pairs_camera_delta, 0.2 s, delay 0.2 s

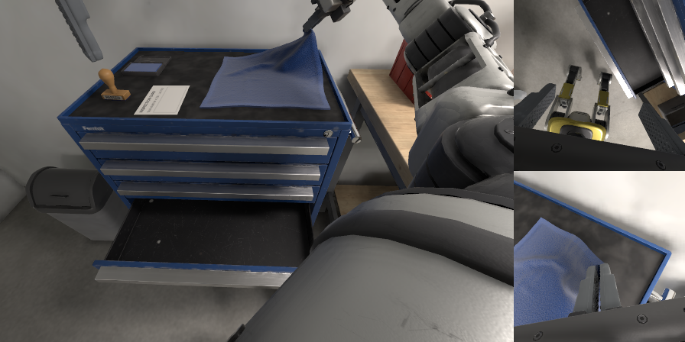R 151 -419 629, -46 10 88, 75 -50 44, 5. L -185 -76 153, 0 67 74, 73 -50 46, 110. Camera 1259, 0 -67 -74

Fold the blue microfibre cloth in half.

R: position x=-3 y=+11 z=-37 rotation rx=+2.5 ry=-9.5 rz=-14.6 grip=+2 | L: position x=+0 y=+0 z=+0
